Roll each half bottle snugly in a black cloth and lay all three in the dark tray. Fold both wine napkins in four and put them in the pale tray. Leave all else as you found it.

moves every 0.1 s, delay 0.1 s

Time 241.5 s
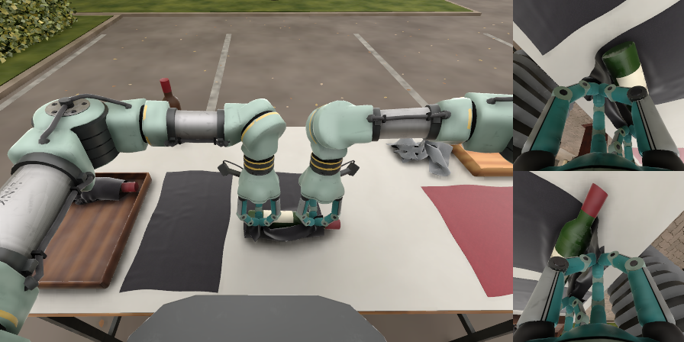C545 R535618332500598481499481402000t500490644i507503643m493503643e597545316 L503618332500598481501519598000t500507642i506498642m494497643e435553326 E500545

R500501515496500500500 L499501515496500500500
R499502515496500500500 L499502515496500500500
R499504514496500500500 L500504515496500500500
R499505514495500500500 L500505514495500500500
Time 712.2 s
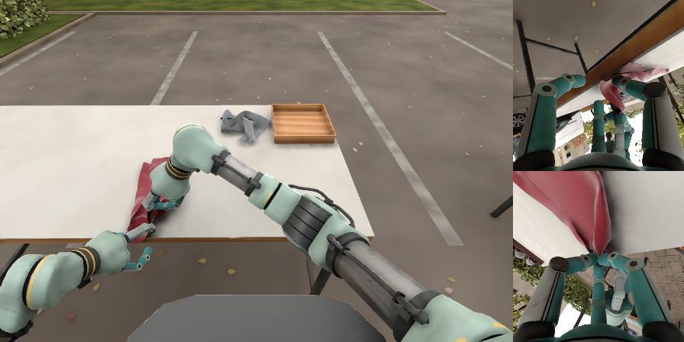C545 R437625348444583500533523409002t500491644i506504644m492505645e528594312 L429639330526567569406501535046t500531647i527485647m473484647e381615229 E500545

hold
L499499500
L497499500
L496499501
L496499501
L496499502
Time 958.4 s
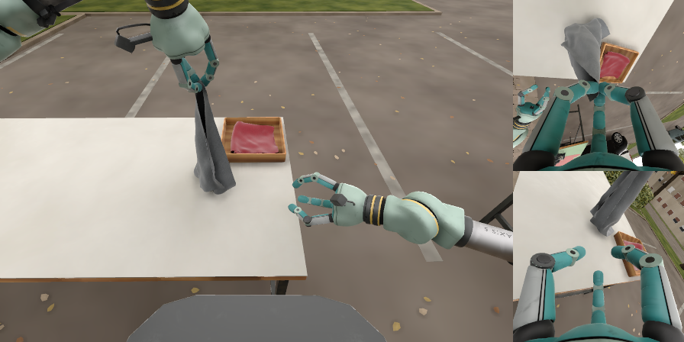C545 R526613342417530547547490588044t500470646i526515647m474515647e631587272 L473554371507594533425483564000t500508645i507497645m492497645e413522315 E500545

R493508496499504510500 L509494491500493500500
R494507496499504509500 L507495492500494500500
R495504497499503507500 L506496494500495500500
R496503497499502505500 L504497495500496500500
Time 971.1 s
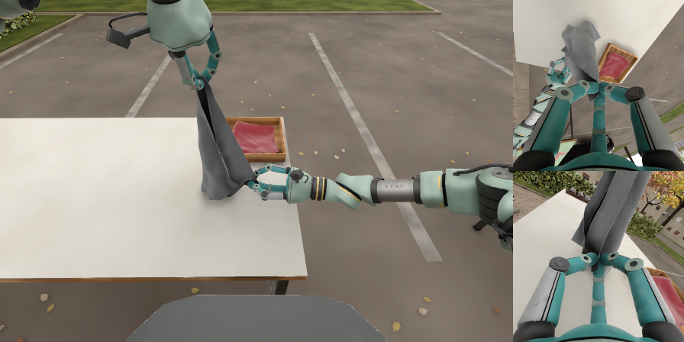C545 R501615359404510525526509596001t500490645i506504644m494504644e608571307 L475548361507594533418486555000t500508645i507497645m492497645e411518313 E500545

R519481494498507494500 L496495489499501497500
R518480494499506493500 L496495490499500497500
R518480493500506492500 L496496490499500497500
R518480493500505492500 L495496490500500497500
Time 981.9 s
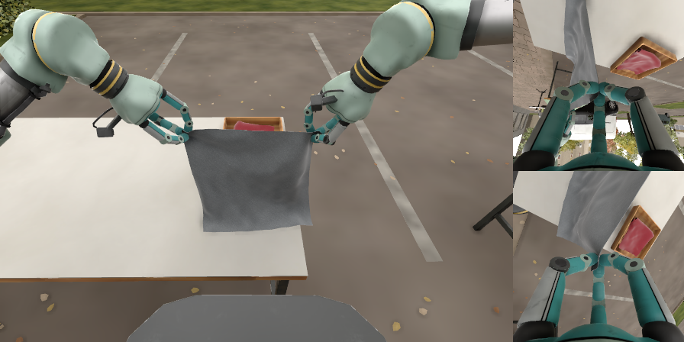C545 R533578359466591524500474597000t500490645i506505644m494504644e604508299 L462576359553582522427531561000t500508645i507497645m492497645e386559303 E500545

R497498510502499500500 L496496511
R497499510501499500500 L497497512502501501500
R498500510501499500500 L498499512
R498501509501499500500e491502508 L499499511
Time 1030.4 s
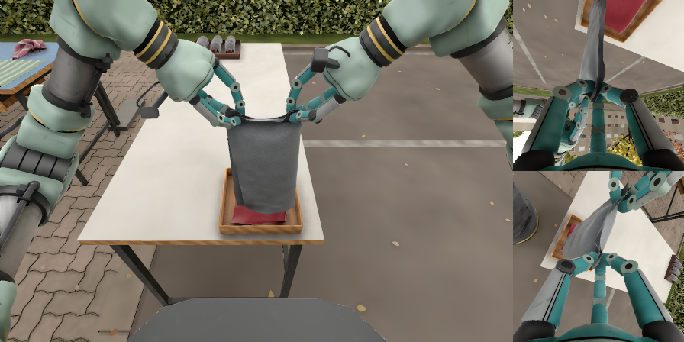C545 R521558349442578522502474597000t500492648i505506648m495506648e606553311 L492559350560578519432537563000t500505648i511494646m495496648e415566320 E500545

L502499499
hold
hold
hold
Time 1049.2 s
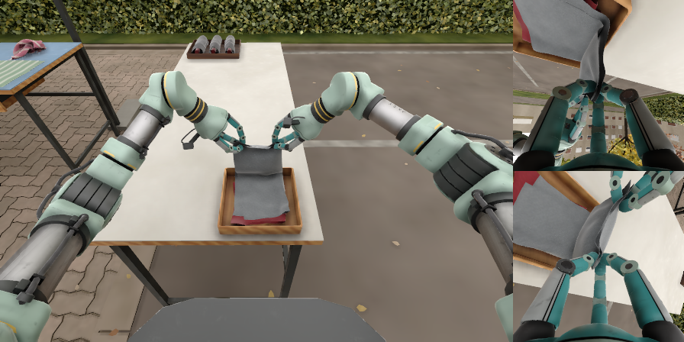C545 R518609389441578521500473596000t500492648i506506648m495506648e591569317 L489609389559578521430536562000t500505648i511494646m495496648e424587317 E500545

R500500486502501499500 L500501486502501500500
R500502484 L500502484502501500500
R500503483502500500500 L500503483502500500500
R500504483502500499500 L500504483502500501500
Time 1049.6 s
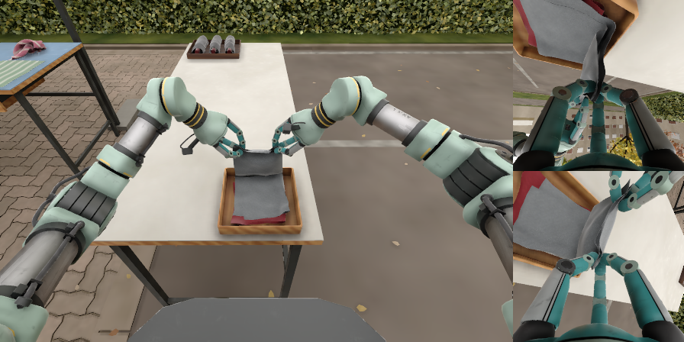C545 R518609384442578524501471596000t500492648i506506648m495506648e596571314 L489610384559578522430534563000t500505648i511494646m495496648e421591314 E500545

R500504483503500499500 L500504483502500501500
R499505484 L500505483502500501500
R500506484502500500500 L499506483502500500500
R499507484502500499500 L500507484502500500500
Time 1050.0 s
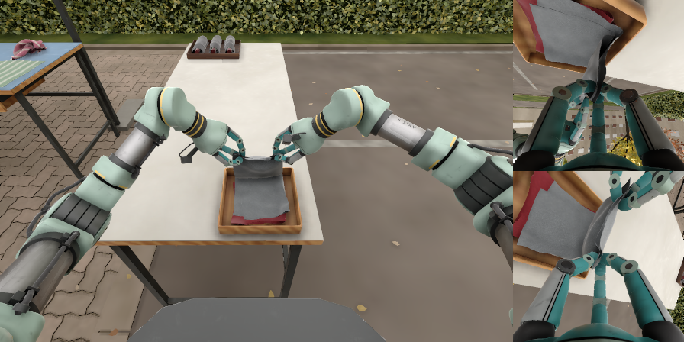C545 R517612379443578526501469595000t500492648i506506648m495506648e600573312 L489612378558578524430532564000t500505648i511494646m495496648e418595311 E500545

R500507485503500499500 L500507484503500501500
R499508485503500499500 L500507485e498513491
R500509485502501499500 L499508485502499501500
R500509485502501499500 L500509486502499501500
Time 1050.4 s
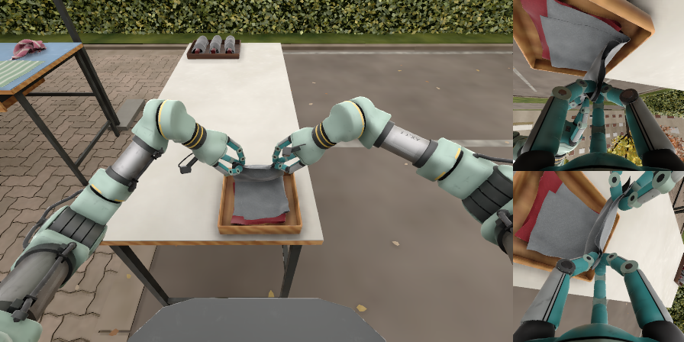C545 R517615374444577529501465594000t500492648i506506648m495506648e603576309 L489615373557578527429529564000t500505648i511494646m495496648e416600307 E500545

R500509486502501498500 L500510486503499502500
R499511486502500498500 L500510486e494507492
R499511487502500498500 L500511486502500501500e491505492
R500511487502500499500 L499510487502500501500e491504492
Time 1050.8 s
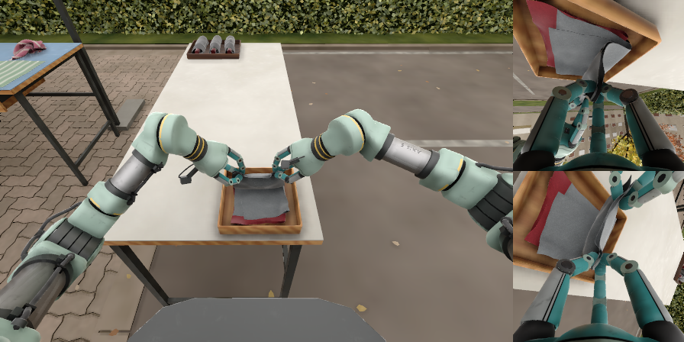C545 R517619369446578531500463593000t500492648i506506648m495506648e605578307 L489619368555578530428526564000t500505648i511494646m495496648e413603304 E500545

R500510487503501499500 L500511487503500501500e493506492
R500511487503501499500 L500511487503499502500e496508491
R499511487503501498500 L500512487
R499511488 L500511488502499502500
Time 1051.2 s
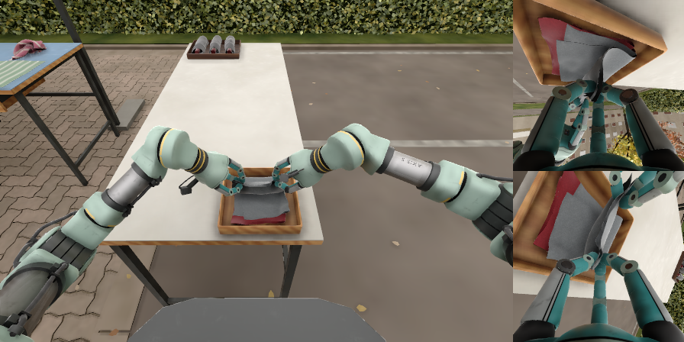C545 R517624365447578534501460592000t500492648i506506648m495506648e607581305 L489624364553578533427523565000t500505648i511494646m495496648e411606300 E500545

R499510489502500499500 L500510490502500501500
R500508491502500499500 L500508491502500501500
R500506493 L499506493502500501500
R500504495501501499500 L500504494
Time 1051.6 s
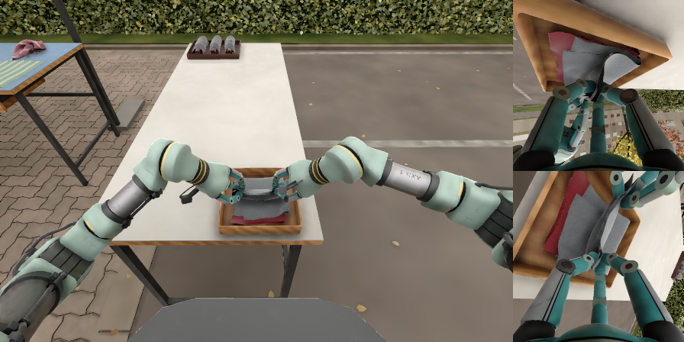C545 R517628362448577536500458591000t500492648i506506648m495506648e608583303 L489628361552578535427520565000t500505648i511494646m495496648e410609297 E500545

R500502496
L500501498
hold
hold
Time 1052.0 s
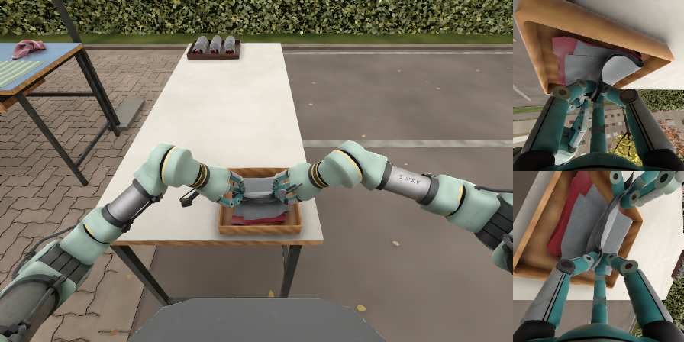C545 R517629361449578537501457590000t500492648i506506648m495506648e608584303 L489629361552578535427519565000t500505648i511494646m495496648e409609296 E500545

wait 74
R500500499 L499499498
R500501498 L499500497
R500502497 L499502496500499501500
R499503495500500499500 L500503495
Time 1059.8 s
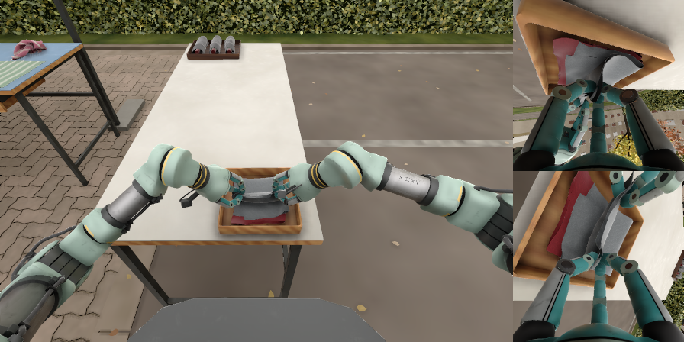C545 R517629361449578537501457590000t500492648i506506648m495506648e608584303 L489629360552578536426519565000t500505648i511494647m495496648e409610296 E500545

R500504494499500499500 L500505494
R499505494 L500506493
R500506494499500499500 L500507492499499501500
R500506494 L500507492e497500499
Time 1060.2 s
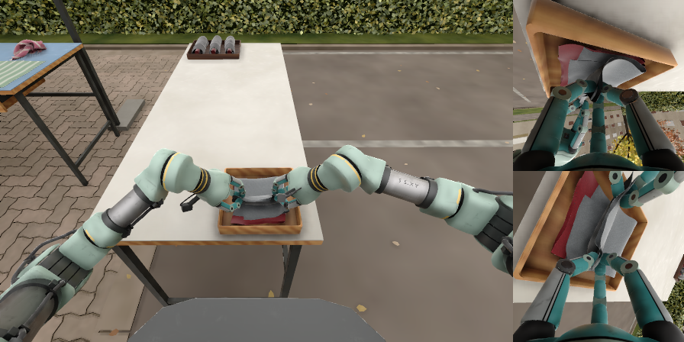C545 R517631359450579536500458591000t500492648i506506648m495506648e608585302 L489632358551579536426519564000t500505648i511494647m495497648e409611295 E500545

R500506494499500499500 L500506492e495498500
R500506494499500500500 L499506493499500500500e494498499
R500505494499500500500 L499506492e497500498
R500505495 L500507492499500500500
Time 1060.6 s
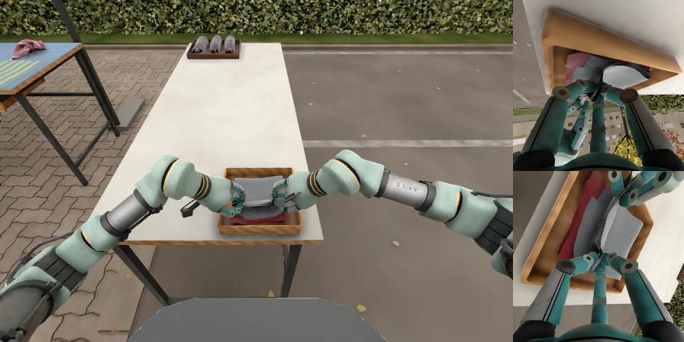C545 R517634357450579535500460591000t500492648i506506648m495506648e608586302 L489634356550579535425519563000t500505648i511494647m495496648e407610294 E500545

R500505495499500500500 L500506493
R500504496 L499505494
R500503496 L499503496499500500500
L499502496
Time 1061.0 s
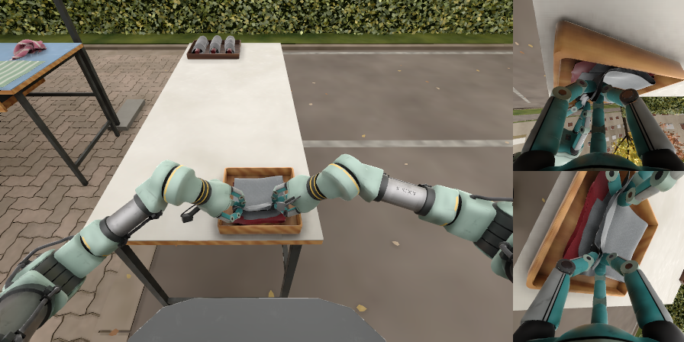C545 R517636356450579534500460592000t500492648i506506648m495506648e608587301 L489637354550580534425520563000t500505648i511494647m495496648e406612292 E500545

R500500498
hold
R500499499 L500499499
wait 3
R500498500m518486487 L500498500
R500497501t500514492i486490490m514489490 L499497501t500489493i486508492m516510489
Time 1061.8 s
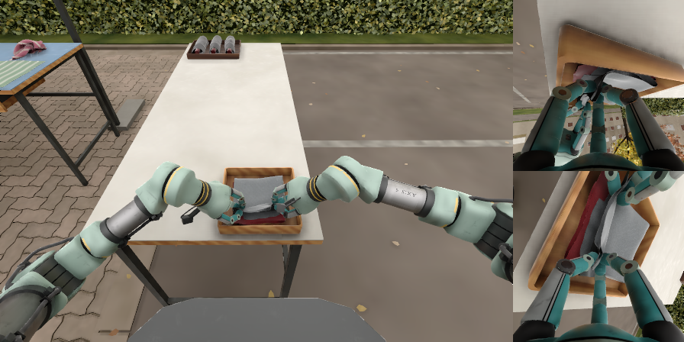C545 R517636356450579534500460592000t500492648i506506648m495506648e608588301 L489637354550580534425520563000t500505648i511494647m495496648e407612292 E500545

R500497502t500502497i498497496m502496496 L499497502t500501497i495503497m503502495
R500497502t500500498i501498498m498498498 L499497502t500503499i497502500m498499498
R500497502t500492499i509503499m490502499 L500497502t500511499i504497500m491495498
R500497501t500497499i505501500m494500500 L500497501t500506500i501499500m495496499
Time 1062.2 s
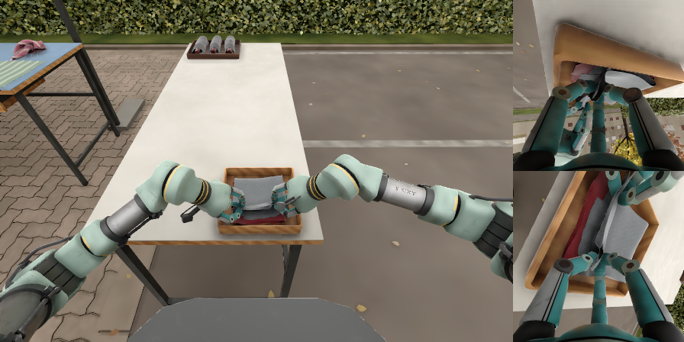C545 R517636357450580534500460592002t500490647i507505647m493506646e608587301 L488637355550580534425520563003t500509647i510494647m492496647e407611293 E500545

R499497501t500489499i511505500m489505500 L500497501t500512500i508495500m489493499
R499497501t500497499i504502500m496502500 L500497501t500504500i503498500m496497500
Rt500494500i506504500m494504500 L500497501t500506500i506497500m494497500
Ri503502500 L500497500t500502500m497499501
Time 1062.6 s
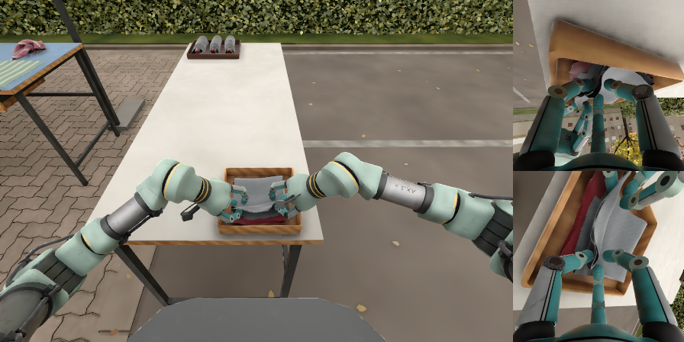C545 R517635358450579534500460592020t500482646i516509647m484509646e607587302 L489636355550580534425520563021t500519647i515491647m484490646e407611293 E500545

R500498499
hold
R502497497 L499498498
R503496496 L497496496
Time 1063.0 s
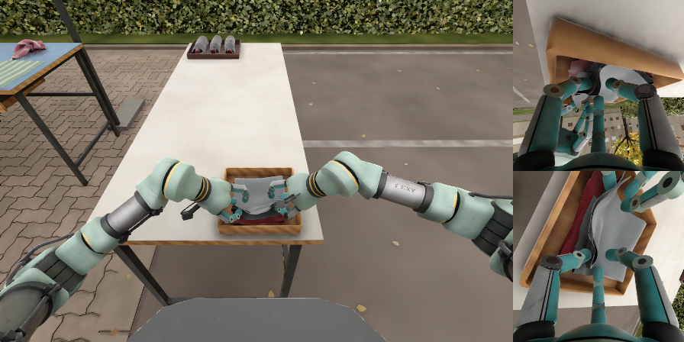C545 R517635358450579534500460592026t500479647i518510647m481511646e607586302 L489636356550580534425520563026t500521647i518490646m481490647e407611294 E500545

R505494494 L495494494
R506492493 L494492492
R508490492 L492490492
R509487491 L491487491
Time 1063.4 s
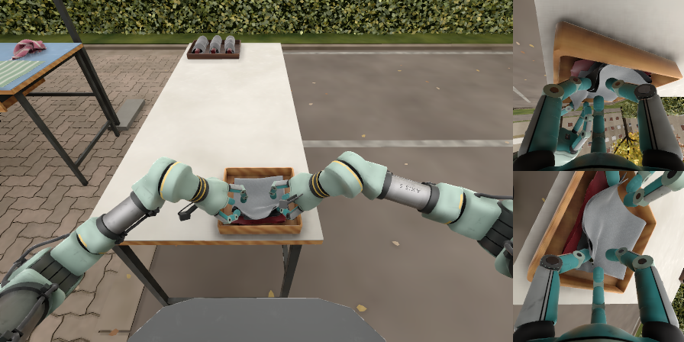C545 R519633356450579534500460592026t500479647i518510647m481511646e610585300 L487634354550580534425520563026t500521647i519490646m481490647e404610293 E500545

R510484490 L489485491
R511482490 L488482490
R513478489 L486478489
R516474487 L484473487
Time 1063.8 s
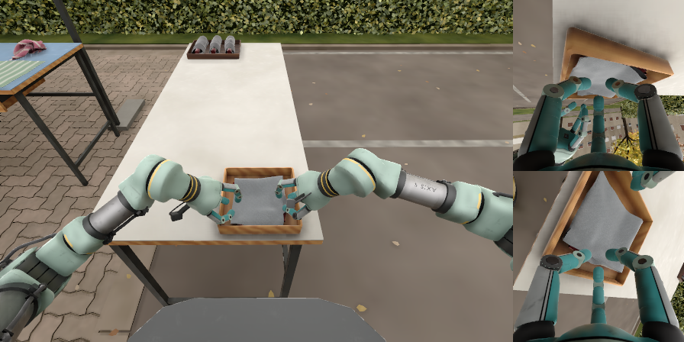C545 R523628353450579534500460592026t500479647i518510647m481511646e615581298 L483629351550580534425520563026t500521647i519490646m481490647e400607292 E500545

R519468486 L481468485
R523464484 L477464484
R525462483 L475462484
R526462483 L474463483
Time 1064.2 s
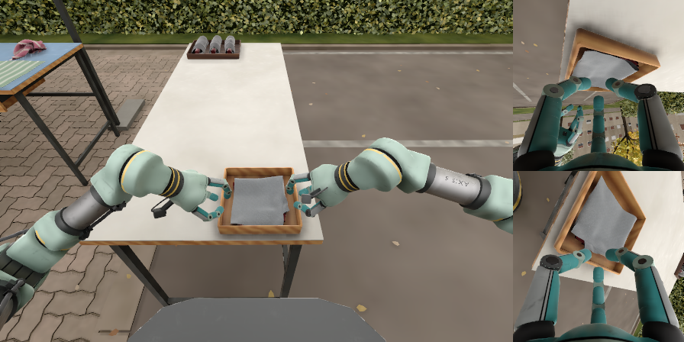C545 R530616348450579535500460592026t500479647i518511647m481511646e623573293 L475618346550580534425520563026t500521647i519490646m481490647e392600291 E500545

R524465485 L476465484
R521470486 L478470486
R516477489 L483476489
R512483492 L487483492
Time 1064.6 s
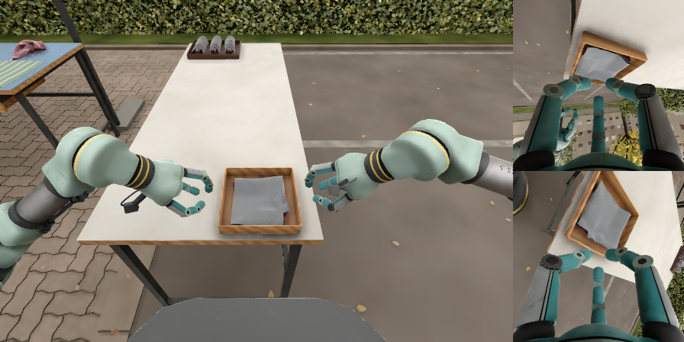C545 R539605343450579535500460592026t500479647i518511647m481511646e629566287 L467606341550580534425520563026t500521647i519490646m481490647e384593289 E500545

R507490495 L493490495
hold
R500498499
hold
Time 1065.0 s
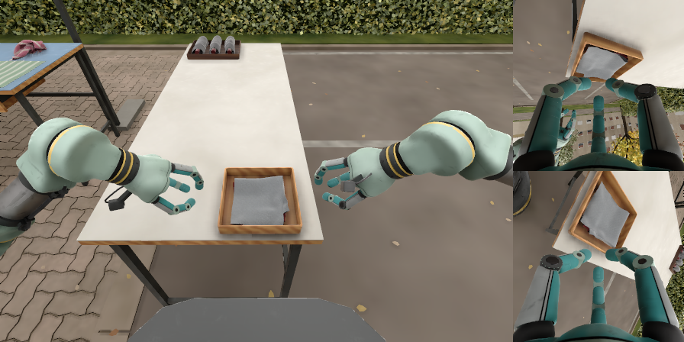C545 R541601342450579534500460592026t500479647i518511647m481511646e631565285 L464603339550580534425520563026t500521647i519490646m481490647e383591289 E500545

hold
R498499501t500504500i497498500m503498500 L502500501t500496500i496502500m504502500
R496501502t500505500i496498500m504498500 L504501503t500495500m505502500
R494502505499500500500t500505500i496498500m504498500 L507502505500500501500t500495500i496502500m505502500
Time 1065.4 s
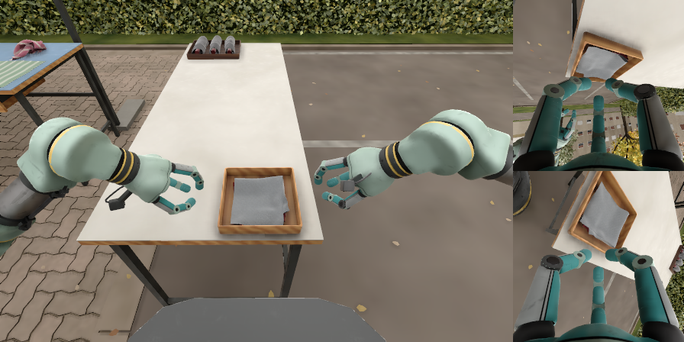C545 R541602342450579534500460592021t500482647i516509647m483510647e630565286 L465603340550580534425520563021t500518647i516491647m484491647e384591289 E500545

R492504507t500505500i496497500m504498500 L508503507499499502500t500495500i496502500m505503500
R490506509498500499500t500505500i496497500m504498500 L511505509498499502500t500495500i496502500m505503500
R488507510498500499500t500505500i496497500m504498500 L513507511498499502500t500495500i496502500m505503500
R486509512498500499500t500505500i495498500m504497500 L515508513498499502500t500495500i496503500m505503500
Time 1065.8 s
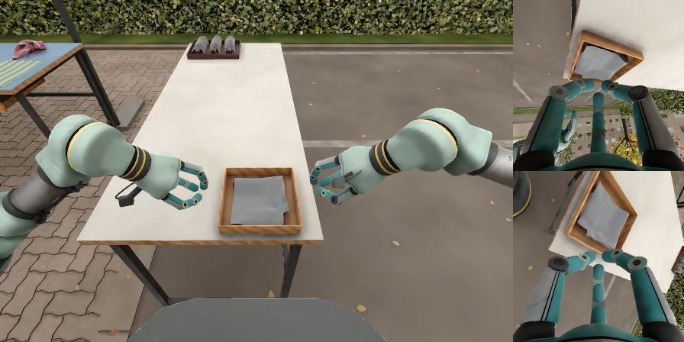C545 R537604345451581532500463593010t500488647i512506647m488507647e626566291 L469605343548582533424520562009t500512647i512493647m489494647e388592293 E500545

R484510513498500500500t500505500i495498500m504497500 L516510514498499503500t500495500i496503500m505503500
R483512513498501500500t500505500i495498500m504497500 L517511515498499503500t500495500i495503500m505503500
R483513513498501499500t500505500i495497500m505498500 L517512514498499503500t500495500i495502500m505503500
R483514513498501499500i496497500m505498500 L516512514498499503500i495503500m504502499
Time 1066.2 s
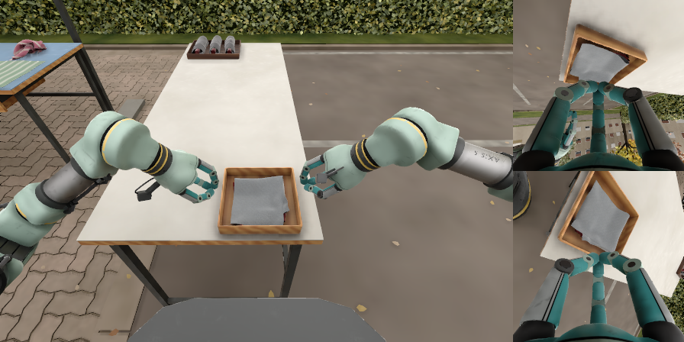C545 R532609351451582530500465594001t500493647i507505647m492505647e620569297 L475610349545584531423519561000t500507647i508496647m493496648e395592299 E500545

R483514512498500499500t500502499i497498499m502499499 L516513514498499504500t500496498i495503498m506504497
R484515511498500500500t500506497i493495496m506496496 L515514514498499503500t500494498i494503497m507505496
R484515510498500500500m506496496 L515514513498499503500m506504496
R484515509497501500500 L514514512498499503500t500494497m507504496
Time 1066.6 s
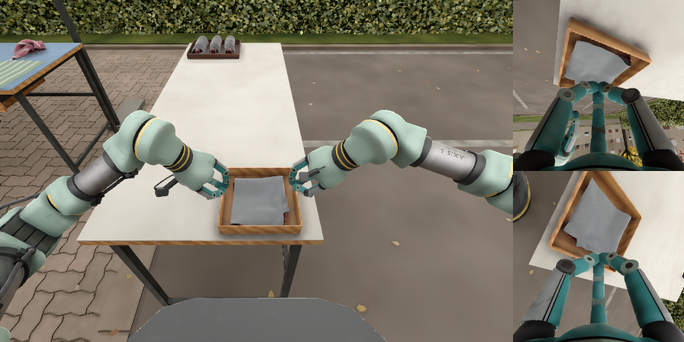C545 R526615355452583528500468595000t500494647i506504648m493504647e614572302 L480615354541587528421517559000t500507648i507496648m494496648e402593304 E500545

R484515509497500499500 L514515512498499503500t500495498i496503498m505504497e518498512
R484516508 L513516512498499503500e515494512
R484517507498500499500 L513516512498499503500t500495498i495503497m506504497
R483517506i494496496 L513516512498499503500t500496497i495503497m505503497e517496511
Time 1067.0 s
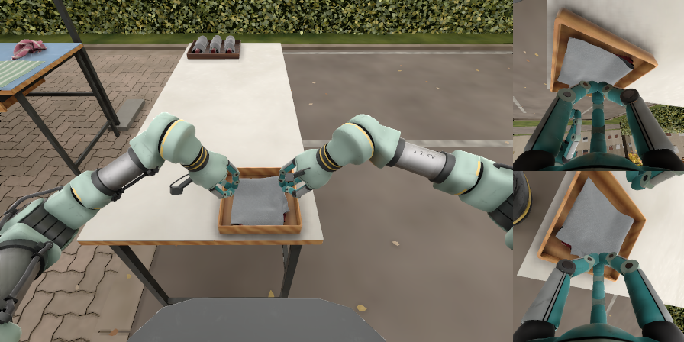C545 R520621358452584525500472596000t500494647i506504648m493504647e608575306 L485621359537589526420516558000t500506648i507496648m494496648e407592308 E500545

R482518506498501500500 L513518512498499503500e517497510
R483519506498501500500 L513519512499499503500e517498509
R484520505498500499500t500505497 L512520511499499502500t500495497i494504496m507504496
R487520505498500499500 L510521509498499502500
